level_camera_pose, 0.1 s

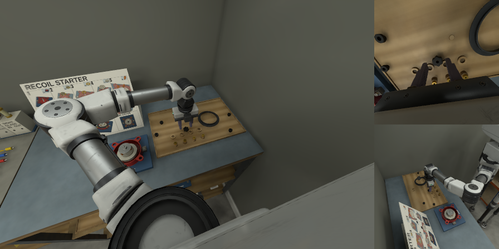R -8 520 434, 0 100 2, 96 0 28, 44. Base. Camera 571, 0 76 65, 100 0 0
R498630359500600502596500528044 B500500500

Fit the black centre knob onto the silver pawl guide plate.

R498631359
